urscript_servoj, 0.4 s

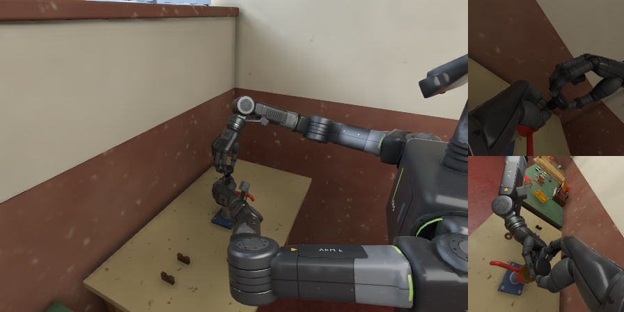R joints 85 25 -61 63 97 -82 -43, 587 -103 238, 0 1 -100, 21 98 1, 38, tips 15 19 124, 24 72 126, 7 72 125, -10 41 66, -21 39 60. L joints 84 18 -113 86 -42 -39 -139, 589 -110 187, 22 -97 -4, -98 -22 0, 0, tips 15 -42 123, 17 -51 125, 6 -45 62, -10 -42 56, -22 -42 51. Torso joints 294. Base. Camera 246 612 724, 35 -80 -49, -91 -41 2
servoj([1.4752, 0.4388, -1.0637, 1.0976, 1.6901, -1.4281, -0.7457]) # right
rq_move(154) # right
set_thumb([0.015, 0.019, 0.124]) # right
set_index([0.024, 0.072, 0.126]) # right
set_middle([0.007, 0.072, 0.125]) # right
set_ring([-0.010, 0.041, 0.066]) # right
set_little([-0.021, 0.039, 0.060]) # right
servoj([1.4579, 0.3180, -1.9731, 1.4982, -0.7315, -0.6730, -2.4267]) # left
rq_move(255) # left
set_thumb([0.015, -0.042, 0.123]) # left
set_index([0.017, -0.051, 0.125]) # left
set_middle([0.006, -0.045, 0.062]) # left
set_ring([-0.010, -0.042, 0.056]) # left
set_little([-0.022, -0.042, 0.051]) # left
set_torso([0.294])
set_base([0.000, 0.000, 0.0000])

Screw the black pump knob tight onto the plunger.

servoj([1.4709, 0.4398, -1.0643, 1.1008, 1.6878, -1.4251, -0.7459]) # right
rq_move(206) # right
set_thumb([0.019, 0.060, 0.109]) # right
set_index([0.022, 0.050, 0.118]) # right
set_middle([0.005, 0.053, 0.117]) # right
set_ring([-0.010, 0.041, 0.063]) # right
set_little([-0.020, 0.039, 0.056]) # right
servoj([1.4572, 0.3285, -1.9746, 1.5077, -0.7357, -0.6779, -2.4262]) # left
set_thumb([0.021, -0.075, 0.104]) # left
set_index([0.026, -0.013, 0.100]) # left
set_middle([0.007, -0.044, 0.063]) # left
set_ring([-0.011, -0.042, 0.056]) # left
set_little([-0.022, -0.042, 0.050]) # left
set_base([0.000, 0.000, -0.0002])
